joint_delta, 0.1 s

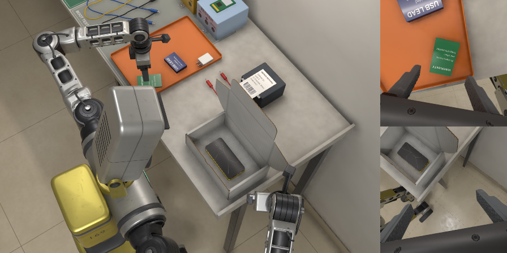R joints 110 70 -79 117 113 -88 -6, 388 -226 249, 22 36 -91, 84 -54 0, 110. L joints 90 98 -84 119 93 -94 -1, 305 434 93, 1 0 -100, -37 -93 0, 79. Torso joints 383. Base. Camera -2 -502 1450, 22 42 -88, 88 -47 0

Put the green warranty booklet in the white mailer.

L457483463492464565508500 B500500500
